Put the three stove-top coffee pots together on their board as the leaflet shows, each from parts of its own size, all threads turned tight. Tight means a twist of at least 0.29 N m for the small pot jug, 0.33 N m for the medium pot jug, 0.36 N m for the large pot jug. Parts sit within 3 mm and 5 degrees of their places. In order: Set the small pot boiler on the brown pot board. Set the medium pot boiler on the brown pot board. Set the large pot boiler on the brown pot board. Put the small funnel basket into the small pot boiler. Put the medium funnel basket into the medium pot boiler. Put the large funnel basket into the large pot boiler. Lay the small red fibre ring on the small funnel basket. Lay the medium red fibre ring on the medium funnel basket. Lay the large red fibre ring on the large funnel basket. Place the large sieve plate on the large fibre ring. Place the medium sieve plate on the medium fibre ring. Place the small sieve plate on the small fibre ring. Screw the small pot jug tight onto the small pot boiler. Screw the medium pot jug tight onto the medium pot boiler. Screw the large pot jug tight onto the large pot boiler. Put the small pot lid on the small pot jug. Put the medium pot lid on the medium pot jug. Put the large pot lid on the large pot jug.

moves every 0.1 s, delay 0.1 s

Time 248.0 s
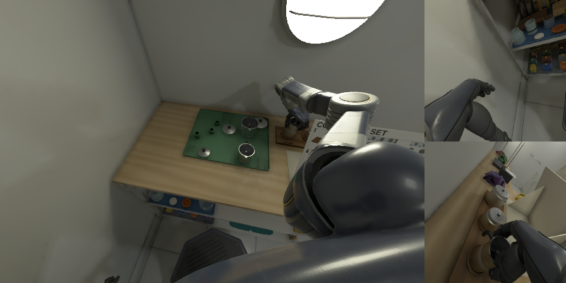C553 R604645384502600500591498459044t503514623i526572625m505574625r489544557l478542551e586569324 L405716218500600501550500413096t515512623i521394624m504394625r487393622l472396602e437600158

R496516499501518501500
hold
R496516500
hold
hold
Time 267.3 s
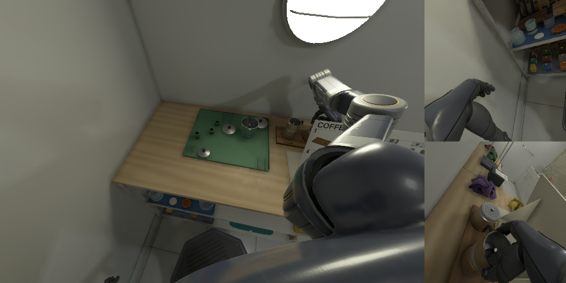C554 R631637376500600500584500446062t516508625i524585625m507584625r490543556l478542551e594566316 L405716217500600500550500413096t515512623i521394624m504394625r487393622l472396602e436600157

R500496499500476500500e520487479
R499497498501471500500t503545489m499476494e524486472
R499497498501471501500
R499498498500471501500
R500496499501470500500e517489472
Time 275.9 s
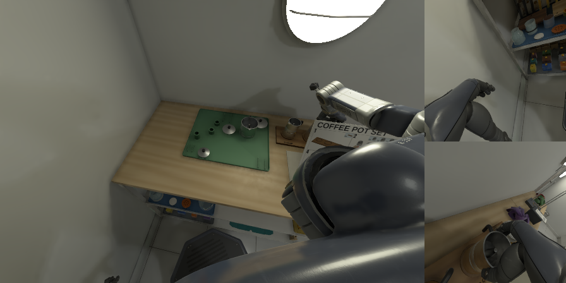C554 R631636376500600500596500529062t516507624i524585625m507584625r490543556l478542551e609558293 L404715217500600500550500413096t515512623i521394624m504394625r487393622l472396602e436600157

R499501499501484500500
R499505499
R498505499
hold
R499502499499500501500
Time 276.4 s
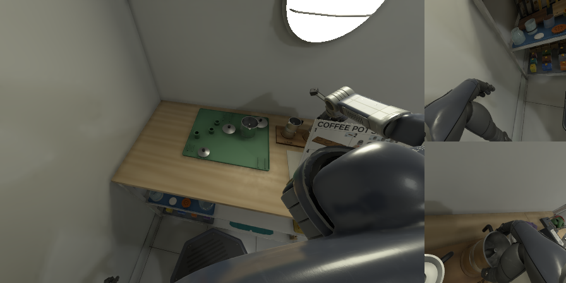C554 R631636376500600501585499553062t516507624i524585625m507584625r490543556l478542551e612558287 L404715217500600500550500413096t515512623i521394624m504394625r487393622l472396602e436600157

hold
Rt502546489i498475496m499477494
R499502499500503501500
R499502500500513501500
R499502500499523501500e492500522
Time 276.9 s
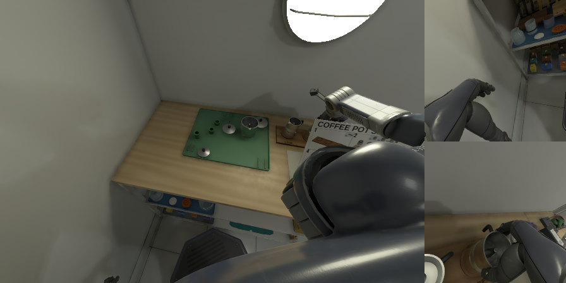C554 R631636376500600501585499552062t516507624i524585625m506584625r490543556l478542551e612558287 L404715217500600500550500413096t515512623i521394624m504394625r487393622l472396602e436600157

R499502499499529501500
R499502499499530500500
R499502499499530500500
R499502500500530501500e484508529
R500502500500530501500
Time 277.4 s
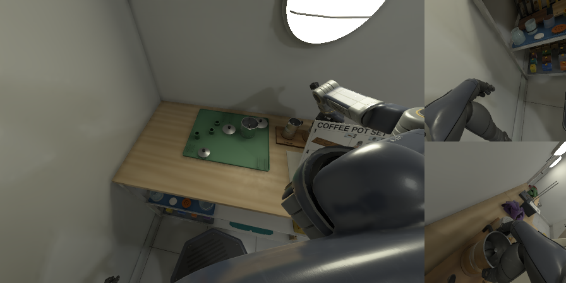C554 R631637376501600500600499505062t515507624i524585625m506584625r490543556l478542551e607561300 L405716217500600500550500413096t515512623i521394624m504394625r487393622l472396602e436600157

R500502499500530501500
R499502499499530501500
R499502499499528500500
R499498499500517500500
R500495499500504501500
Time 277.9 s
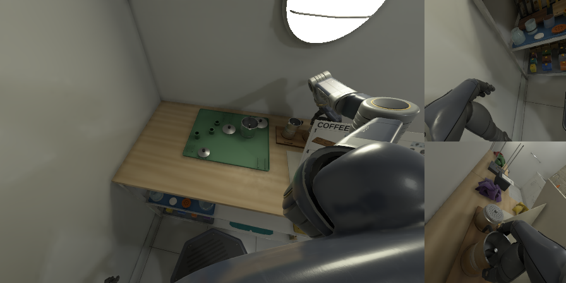C554 R631637376500600500588500453062t514507624i524584625m506584625r490543556l478542551e596566314 L405716217500600500550500413096t515512623i521394624m504394625r487393622l472396602e436600157

R500494499500489501500e510491491
R499495499500477500500e519488479
R499497498501472500500e522489474
R500497498501472500500
R500498498500472500500
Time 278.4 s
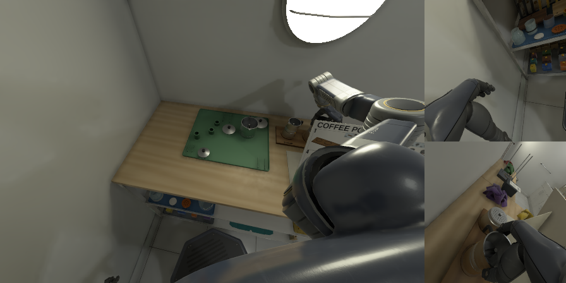C554 R631636376500600500597500475062t515507624i524585625m506584625r490543556l478542551e601563307 L404716217500600500550500413096t515512623i521394624m504394625r487393622l472396602e436600157

R499498498500471500500e516492474
R499498498501471500500
R500498498501472500500e512493475
R500498499500472500500
R499498499500473500500
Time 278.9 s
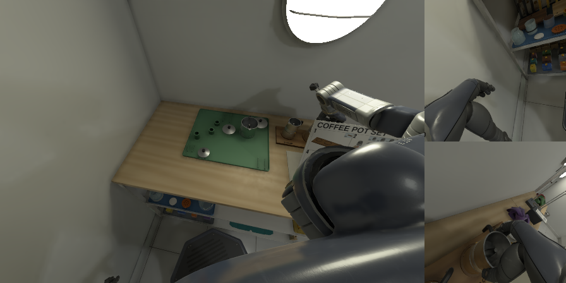C554 R631636376500600500596500530062t515507624i524585625m506584625r490543556l478542551e610559293 L404716217500600500550500413096t515512623i521394624m504394625r487393622l472396602e436600157

R499501499500484500500
R499504499501497501500
R499504499500512501500e496500511
R499502499500523500500
R499502500500529500500
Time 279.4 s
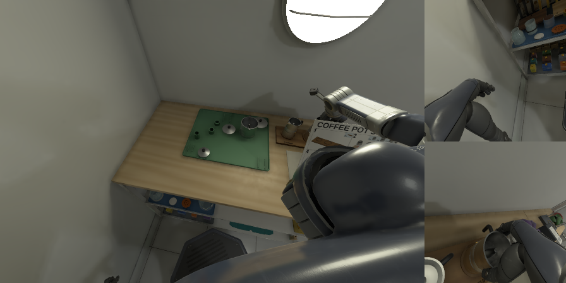C554 R631637376500600500589500546062t515507624i524585625m506584625r490543556l478542551e611559289 L404716217500600500550500414096t515512623i521394624m504394625r487393622l472396602e436600157

R499502499500530501500
R500502499499530501500
R499502499499530501500e484507528
R499502499499530500500
R500502499499530500500
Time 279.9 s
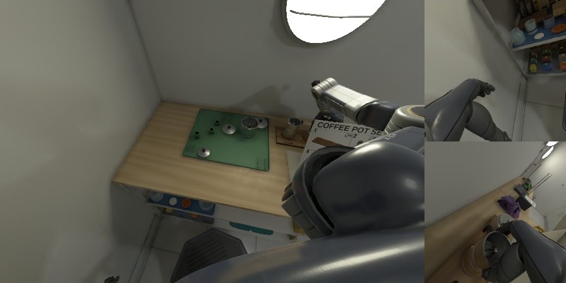C554 R631637376500600501600500494062t515507624i524585625m506584625r490543556l478542551e605561302 L405715217500600500550500413096t515512623i521394624m504394625r487393622l472396602e436600157

R500502499500530501500
R500502499500527501500
R499498498500517501500
R499495498500505500500e496495506
R500494499500489500500t505546489
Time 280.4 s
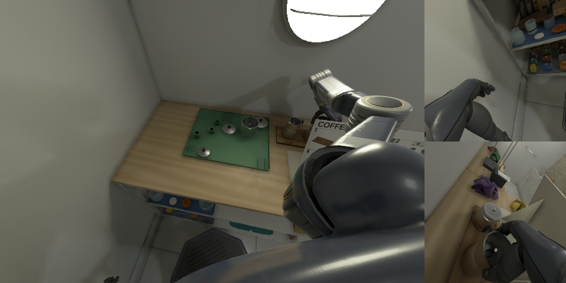C554 R631636376500600501586500449062t515507624i524585625m506584625r490543556l478542551e595566314 L405715217500600500550500413096t515512623i521394624m504394625r487393622l472396602e436600156

R500496499500477500500
R499498497500472500500
R499497498500471500500
R499497499501471500500e518490474
R500498499501472500500
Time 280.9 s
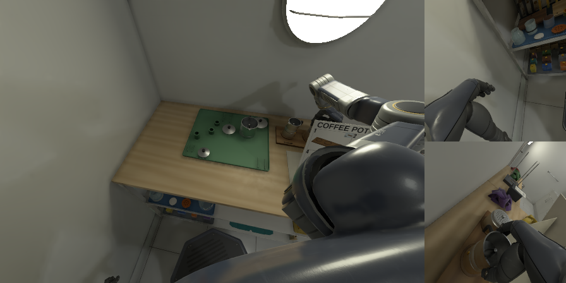C554 R631637376500600500599500486062t516507624i524585625m506584625r490543556l478542551e603562304 L404716217500600500550500413096t515512623i521394624m504394625r487393622l472396602e436600157

R500498498500472501500
R499498498500471500500e512493475
R499498499501471500500
R499498499501474500500
R499501498500484500500
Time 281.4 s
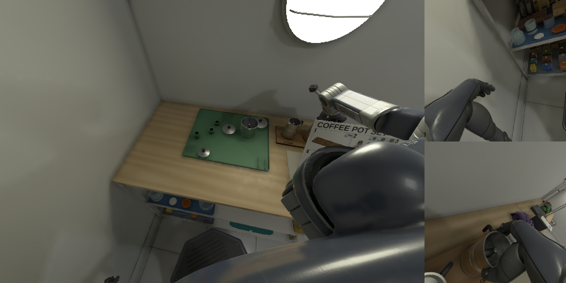C554 R631636376500600500591500540062t516507624i524585625m506584625r490543556l478542551e611558290 L404715217500600500550500413096t515512623i521394624m504394625r487393622l472396602e436600157

R499504499
R499504499
Rt502546489i497475496
hold
hold
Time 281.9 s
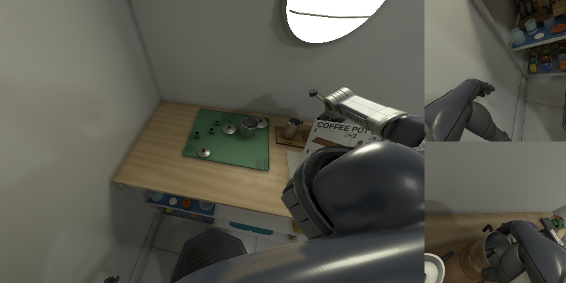C554 R631637376501600500585499553062t516507624i523585625m506584625r490543556l478542551e612559287 L405716217500600500550500413096t515512623i521394624m504394625r487393622l472396602e436600157

R499502499500513501500
R499502499500525501500e492501521
R499502500500529501500
R499502500499530501500
R500502499499531501500
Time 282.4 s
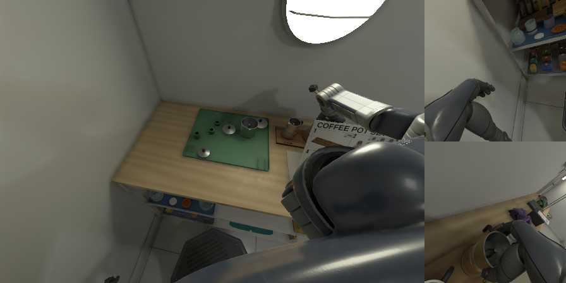C554 R631638376500600501598500522062t515507624i523585625m506584625r490543556l478542551e610560294 L405716217500600500550500413096t515512623i521394624m504394625r487393622l472396602e436600157

R500502499499530500500e484507527
R499502499500530500500
R499502499500530501500
R500502499499530501500
R500501499499528501500e475509528
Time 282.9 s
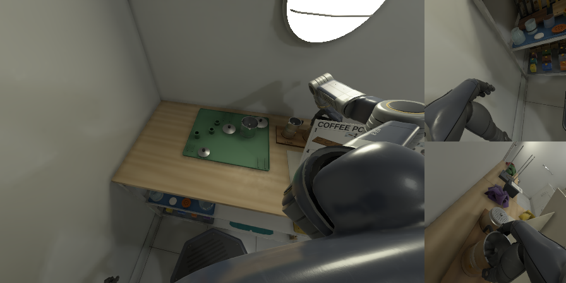C554 R631637376500600501596500473062t515507624i523585625m506584625r490543556l478542551e601564308 L405715217500600500550500413096t515512623i521394624m504394625r487393622l472396602e436600157

R499498499500518500500
R499495499500505500500
R499495499500489500500
R500495498500477500500
R499497497501472500500e523488473
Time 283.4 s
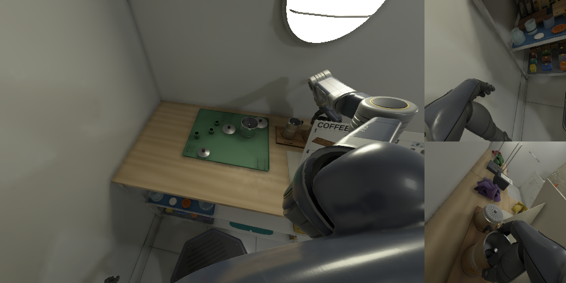C554 R631637376500600500592500460062t515507624i523585625m506584625r490543556l478542551e596565313 L404715217500600500550500413096t515512623i521394624m504394625r487393622l472396602e436600156

R500497498501472500500t502546489
R500497498500472500500
R499497499500471500500e515491474
R499499499500471500500
R500498498500472500500
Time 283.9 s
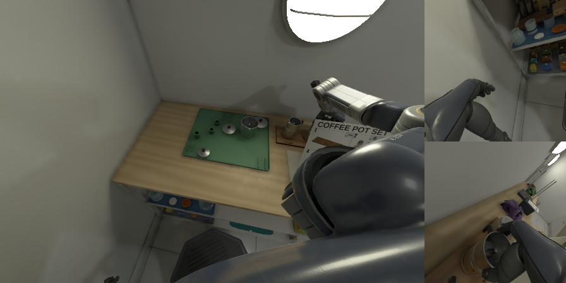C554 R631636376500600500599500514062t515507624i523585625m506584625r490543556l478542551e607560299 L404715217500600500550500414096t515512623i521394624m504394625r487393622l472396602e436600156

R500498498500472501500e511497474
R499498498501473501500
R499502498501484500500
R499505499500497500500
R499504499500512500500e496501512
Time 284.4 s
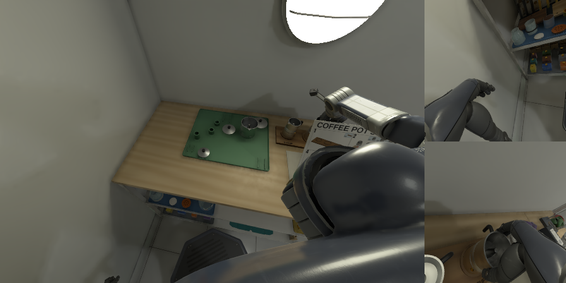C554 R631638376500600500585500553062t515507624i523585625m506584625r490543556l478542551e612560287 L404716217500600500550500413096t515512623i521394624m504394625r487393622l472396602e436600157

R499502499500524501500e492500522
R499502499500529501500
R499502499499530501500
R499502499499530501500
R499502499499530500500
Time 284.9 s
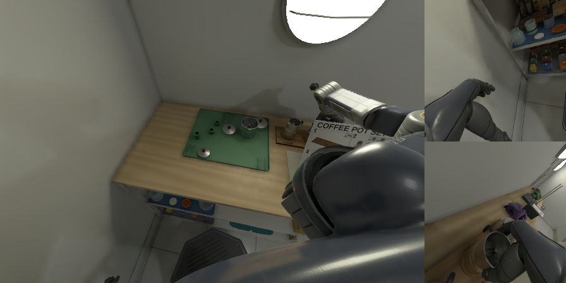C554 R631638376500600501599500511062t514507624i523585625m506584625r490543556l478542551e608561297 L404716217500600500550500413096t515512623i521394624m504394625r487393622l472396602e436600157

R499502499499530500500e481507530
R499502499500530501500
R500502499500530501500
R499501499499528501500
R499498498499517501500
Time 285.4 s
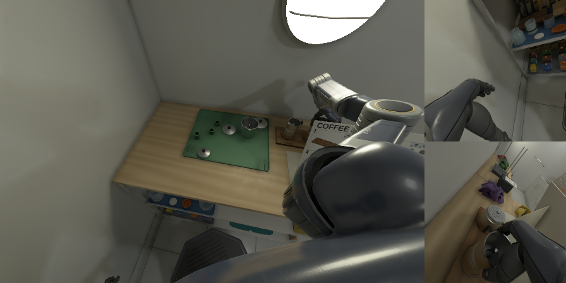C554 R631638376500600501590500457062t514507624i523585625m506584625r490543556l478542551e599566311 L405716217500600500550500413096t515512623i521394624m504394625r487393622l472396602e436601157

R499494498500504500500
R499494498501489500500
R500496498500477500500e520490478
R499497498500473500500e520487476
R499498499500472500500
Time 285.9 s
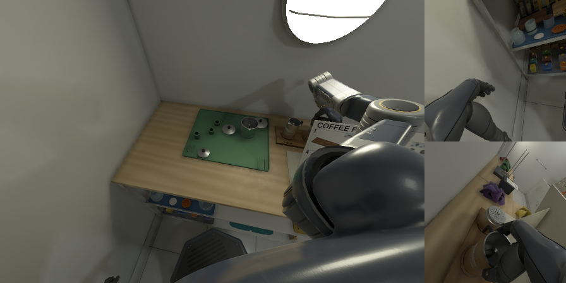C554 R631637376500600500594500465062t514507624i523585625m506584625r490543556l478542551e599565310 L404716217500600500550500413096t515512623i521394624m504394625r487393622l472396602e436600157

R500497499500471500500
R499498498500471501500
R499498498501471501500e515493474
R499498499501472500500
R500498498500472500500
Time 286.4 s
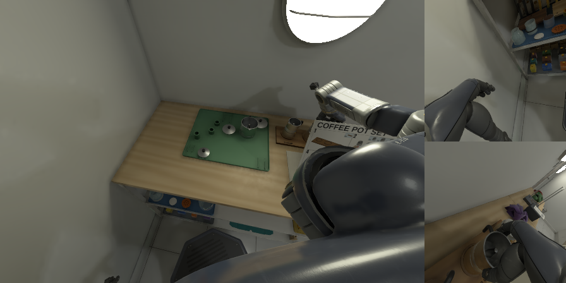C554 R631637376500600500597500525062t514507624i523585625m506584625r490543556l478542551e608560296 L404716217500600500550500413096t515512623i521394624m504394625r487393622l472396602e436600157

R499498498500473500500e509498477
R499502498501484500500
R499505499501495500500
R499504499
hold
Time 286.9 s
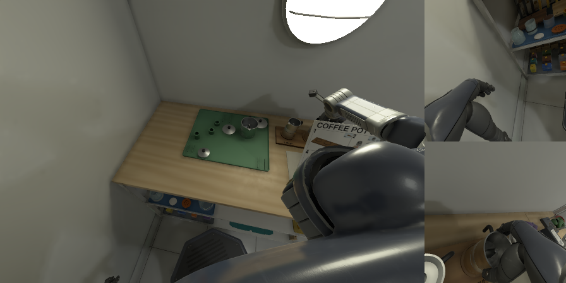C554 R631638376500600501585499553062t514507624i523585625m506584625r490543556l478542551e612560287 L404716217500600500550500413096t515512623i521394624m504394625r487393622l472396602e436600157

hold
R500502499499512501500
R500502500499525501500e492500521
R499502500499530501500
R499502500499530500500
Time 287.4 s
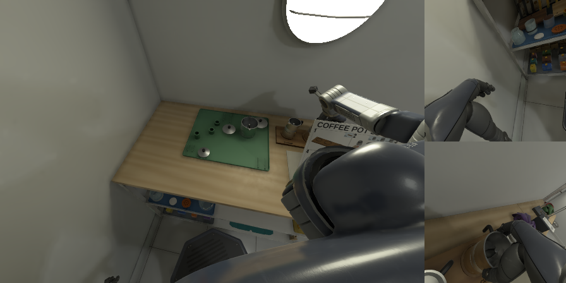C554 R631637376500600501595500532062t514507624i523585625m506584625r490543556l478542551e611560291 L404715217500600500550500413096t515512623i521394624m504394625r487393622l472396602e436600157

R499502500500530500500
R499502499500530501500e485507526
R500502499499530501500
R500502499499530501500
R500502499500530501500
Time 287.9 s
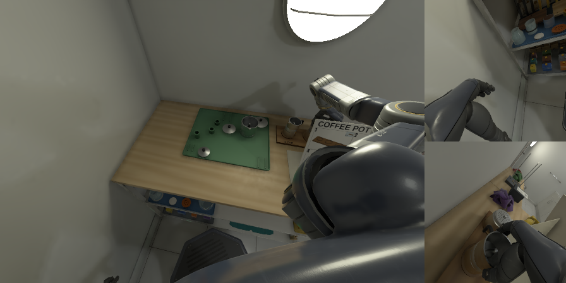C554 R631636377500600501598500478062t514507624i523585625m506584625r490543556l478542551e603563305 L405715217500600500550500413096t515512623i521394624m504394625r487393622l472396602e436599157

R499501499500528500500e476508527
R499498498499518500500
R499495499499505501500
R500494499500489500500
R500495498501477500500
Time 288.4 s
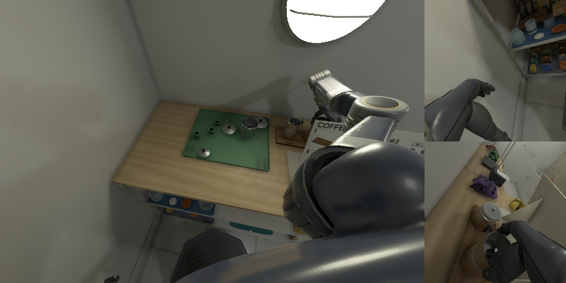C554 R631637376500600500587500451062t514507624i523585625m506584625r490543556l478542551e595566315 L404715217500600500550500413096t515512623i521394624m504394625r487393622l472396602e436600156

R499497497501472500500
R499498498500471500500e519488474
R499498499500471500500
R499498499500472500500
R500497499500472500500
